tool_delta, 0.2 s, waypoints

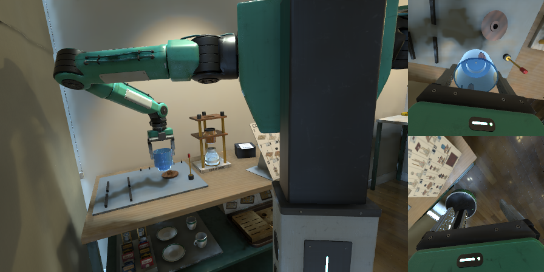R 690 -11 961, 0 100 0, 99 0 -16, 110. L -217 291 954, 0 100 0, 92 0 38, 90. Base. Camera 461, -2 22 98, 100 7 0

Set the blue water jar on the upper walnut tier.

R500500500 L520524455500500500490 B500500500
